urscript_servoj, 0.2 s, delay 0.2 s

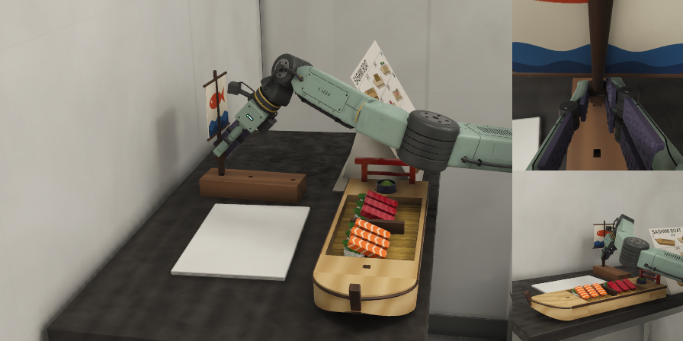R joints -41 103 81 80 105 66 -40, 968 -17 107, 69 -6 -72, -9 -100 0, 17. Torso joints 600. Base. Camera 481 1581 652, 23 -91 -34, -97 -23 -5
servoj([-0.7222, 1.8025, 1.4084, 1.4033, 1.8313, 1.1445, -0.6926])
rq_move(219)
set_torso([0.600])
set_base([0.000, 0.000, 0.0000])

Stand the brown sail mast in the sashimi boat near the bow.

servoj([-0.8685, 1.8653, 1.3047, 1.4844, 1.7315, 1.2147, -0.6386])
rq_move(238)
